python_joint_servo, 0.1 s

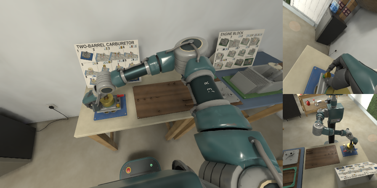R joints 97 14 -108 105 78 -37 20, 431 186 78, 4 1 -100, 20 98 2, 4, tips 11 34 125, 19 60 126, 7 45 69, -10 41 62, -21 40 56. Torso joints 677. Base. Head -10 52. Camera 128 -14 543, 60 -11 -79, -17 -98 0
arm.servo_j([1.699, 0.237, -1.878, 1.833, 1.364, -0.638, 0.350])
arm.gripper.move(0.004)
arm.move_thumb(0.011, 0.034, 0.125)
arm.move_index(0.019, 0.060, 0.126)
arm.move_middle(0.007, 0.045, 0.069)
arm.move_ring(-0.010, 0.041, 0.062)
arm.move_little(-0.021, 0.040, 0.056)
torso.move(0.677)
base.move(0.000, 0.000, 0.000)
head.move(-0.175, 0.908)

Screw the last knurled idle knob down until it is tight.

arm.gripper.move(0.000)
arm.move_thumb(0.018, 0.043, 0.122)
arm.move_index(0.017, 0.050, 0.123)
